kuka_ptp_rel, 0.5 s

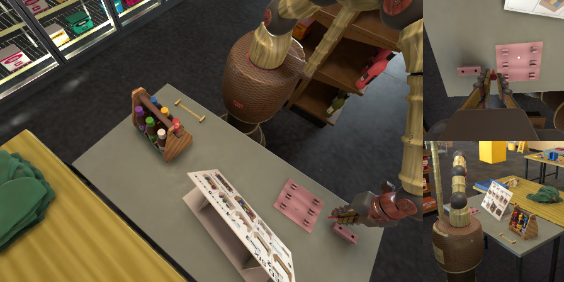R joints -54 39 23 69 1 48 56, 444 580 125, 1 2 -100, -3 -100 -2, 15. Torso joints 268. Base. Camera 795 222 812, -39 -22 -89, -60 79 6

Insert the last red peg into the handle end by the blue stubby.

PTP_REL {A1 7.21, A2 -13.20, A3 4.27, A4 13.49, A5 -0.02, A6 -4.43, A7 -6.32}
GRIP(0.0)
